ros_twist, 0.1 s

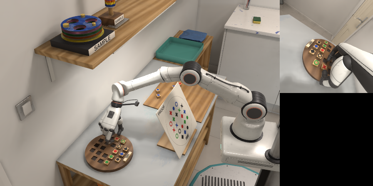R 770 110 798, -6 2 -100, 30 96 0, 25, tips 23 33 156, 24 98 156, 9 61 102, -14 57 90, -30 55 82. Base. Camera 368 1173 1971, 18 -78 -60, -98 -22 -2

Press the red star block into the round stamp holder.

twist: {linear: {x: 0.020, y: 0.068, z: 0.010}, angular: {x: -0.07, y: -0.17, z: 0.03}}
gripper: {position: 0.027}
thumb: {thumb_x: 0.000, thumb_y: 0.000, thumb_z: 0.000}
index: {index_x: 0.000, index_y: 0.000, index_z: 0.000}
middle: {middle_x: 0.000, middle_y: 0.000, middle_z: 0.000}
ring: {ring_x: 0.004, ring_y: -0.006, ring_z: 0.012}
little: {little_x: 0.000, little_y: 0.000, little_z: 0.000}
cmd_vel: {linear: {x: 0.000, y: 0.000}, angular: {z: 0.00}}
